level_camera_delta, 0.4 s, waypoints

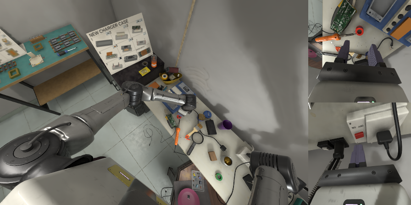R 711 770 -131, 29 93 23, -61 0 79, 0. L 203 716 222, 0 100 0, 57 0 82, 50. Base. Head 32 68. Camera 867, 0 93 38, 100 0 0

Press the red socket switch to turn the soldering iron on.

R500500500 L531504525500556499500 B500500500 E499500
